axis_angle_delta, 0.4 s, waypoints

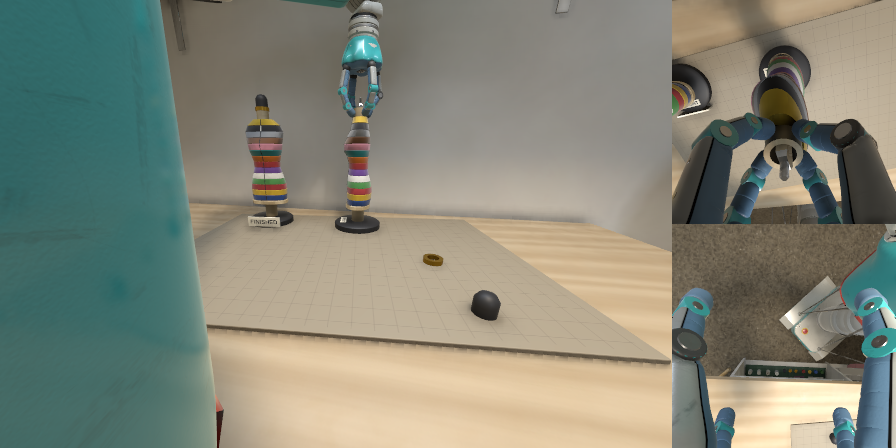R 312 -221 369, -28 -20 -94, -9 98 -19, 126, tips 0 -73 123, 72 0 123, 0 72 123, -72 0 123. L 479 492 268, -1 0 -100, 99 -16 -1, 24, tips 0 18 123, 19 0 123, 0 -19 123, -19 0 123. Base. Head 56 18. Camera 130 77 189, 54 78 -31, 82 -57 0

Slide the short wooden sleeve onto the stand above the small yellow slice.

right position: 0.0 0.0 0.0; ring: 0.0 0.0 0.0
left position: 0.1 0.0 -0.1; gripper: 2.9; thumb: 0.0 0.3 0.0; index: 0.3 0.0 0.0; middle: 0.0 -0.3 0.0; ring: -0.3 0.0 0.0
base: 0.0 0.0 0.0
head: -0.2 0.1
